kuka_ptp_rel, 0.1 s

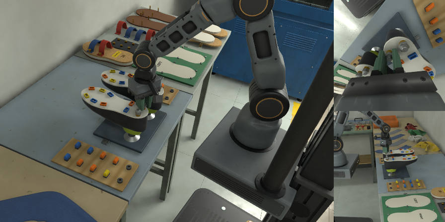R joints -23 18 119 0 44 42, 413 152 169, -1 0 -100, 33 94 0, 17. Torso joints 546. Base. Camera -41 811 830, 36 -67 -65, -83 -55 10

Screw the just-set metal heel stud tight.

PTP_REL {A1 0.01, A2 -0.02, A3 0.03, A4 0.02, A5 -0.02, A6 12.08}
GRIP(0.0)
